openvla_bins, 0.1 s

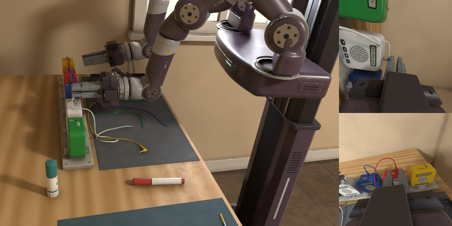R -288 -183 1197, -95 23 -20, -29 -50 82, 18. L -273 -66 1006, -95 6 -31, 10 -87 -48, 10. Camera 602, 11 -86 -49

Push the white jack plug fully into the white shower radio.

128 128 128 128 128 128 48 128 131 129 128 128 128 27
